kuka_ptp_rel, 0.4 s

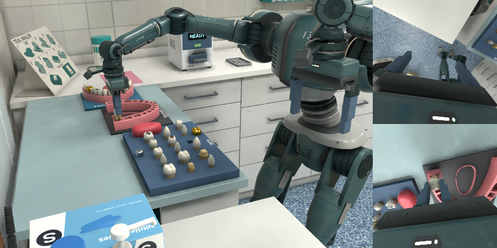R joints 106 48 -120 70 -73 77 28, 551 -382 81, 0 0 -100, -20 -98 0, 23. L joints 120 68 -95 108 -72 107 -137, 391 328 251, 0 0 -100, 0 -100 0, 110. Torso joints 421. Base. Camera 953 765 530, -47 -79 -40, -85 52 -3

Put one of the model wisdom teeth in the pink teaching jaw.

R: PTP_REL {A1 -2.54, A2 -0.27, A3 -0.08, A4 -0.42, A5 -0.53, A6 -2.37, A7 -0.02}
R: GRIP(0.4)
L: PTP_REL {A1 -0.03, A2 -0.11, A3 -0.02, A4 -0.10, A5 -0.01, A6 -0.01, A7 -0.01}
